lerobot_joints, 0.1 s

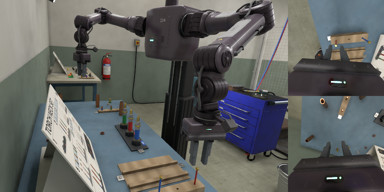R joints 112 57 -122 109 -74 7 129, 448 -284 247, 0 0 -100, -19 98 0, 36. L joints 96 74 -126 77 -61 8 -22, 423 542 132, 0 0 -100, 90 -44 0, 26. Torso joints 830. Base. Camera 863 810 434, -61 -75 -25, -78 62 8
{"right_j1.pos": 112.3, "right_j2.pos": 57.2, "right_j3.pos": -122.0, "right_j4.pos": 109.2, "right_j5.pos": -74.0, "right_j6.pos": 6.8, "right_j7.pos": 128.7, "right_grip.pos": 33, "left_j1.pos": 96.3, "left_j2.pos": 74.4, "left_j3.pos": -125.7, "left_j4.pos": 76.7, "left_j5.pos": -61.4, "left_j6.pos": 8.3, "left_j7.pos": -21.9, "left_grip.pos": 23, "t1.pos": 829.6, "forward.pos": 0.0, "left.pos": 0.0, "turn_left.pos": 0.0}

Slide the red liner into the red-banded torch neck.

{"right_j1.pos": 112.3, "right_j2.pos": 57.3, "right_j3.pos": -122.0, "right_j4.pos": 109.3, "right_j5.pos": -74.0, "right_j6.pos": 6.8, "right_j7.pos": 128.7, "right_grip.pos": 33, "left_j1.pos": 93.6, "left_j2.pos": 73.0, "left_j3.pos": -125.8, "left_j4.pos": 75.8, "left_j5.pos": -58.6, "left_j6.pos": 8.7, "left_j7.pos": -20.9, "left_grip.pos": 23, "t1.pos": 829.7, "forward.pos": 0.0, "left.pos": -0.1, "turn_left.pos": 0.0}
